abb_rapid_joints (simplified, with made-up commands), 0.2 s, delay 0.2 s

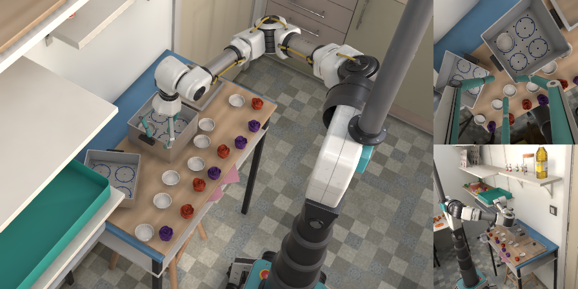R joints 65 37 -76 115 66 -94 -121, 537 -92 159, 9 3 -100, -96 -26 -9, 59, tips 0 -36 200, 31 18 199, -31 18 200. Torso joints 440. Base. Camera 53 949 1640, 17 -58 -79, -92 -38 8
MoveAbsJ [64.8,37.2,-76.2,115.1,66.0,-93.7,-121.4], v10, fine, tool0;
g_MoveTo 59.3;
Set_thumb [0.0,-36.1,199.8];
Set_index [31.0,18.0,199.3];
Set_middle [-31.4,18.0,199.8];
Set_torso [439.7];
Set_base [0.0,0.0,0.0];

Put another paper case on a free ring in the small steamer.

MoveAbsJ [58.4,32.9,-80.0,118.6,57.6,-94.7,-100.3], v200, fine, tool0;
g_MoveTo 59.1;
Set_thumb [0.0,-35.9,199.8];
Set_index [31.0,18.1,199.3];
Set_middle [-31.5,18.0,199.7];
Set_base [-0.1,0.0,0.0];
